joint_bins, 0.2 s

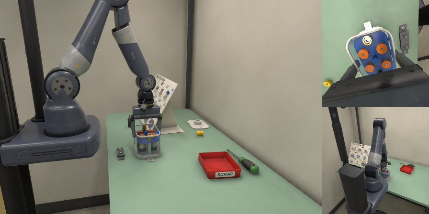R joints -9 38 118 0 24 98, 367 49 905, 0 0 -100, -100 -1 0, 99. Torso joints 586. Base. Camera 213 -858 1276, 23 94 -27, 97 -23 0

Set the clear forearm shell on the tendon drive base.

128 128 128 128 128 128 207 128 128 128 128
